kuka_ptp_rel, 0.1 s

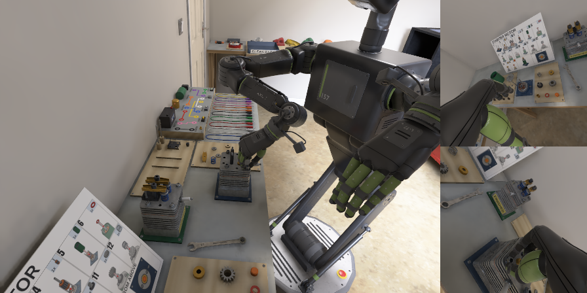R joints 86 10 -100 113 52 -108 106, 406 -18 133, -3 -25 -97, 99 -17 2, 1, tips 14 36 124, 16 59 125, 7 44 67, -10 40 60, -21 40 54. L joints 54 71 -16 123 76 -102 37, 405 345 339, 0 0 -100, -100 0 0, 96, tips 15 12 123, 21 -106 124, 4 -106 125, -13 -107 122, -28 -104 102. Torso joints 445. Base. Camera 780 530 652, -36 -74 -56, -90 43 2

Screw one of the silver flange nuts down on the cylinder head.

R: PTP_REL {A1 2.28, A2 -2.46, A3 -1.99, A4 -4.79, A5 7.50, A6 0.21, A7 7.80}
R: GRIP(0.0)
R: SET_index({index_x 0.9, index_y -0.5, index_z 0.1})
R: SET_middle({middle_x 0.0, middle_y 0.1, middle_z -1.7})
R: SET_little({little_x -0.4, little_y 1.1, little_z -0.6})
L: PTP_REL {A1 -0.30, A2 0.06, A3 0.03, A4 0.15, A5 -0.10, A6 0.20, A7 0.08}
SET_torso({t1 1.4})
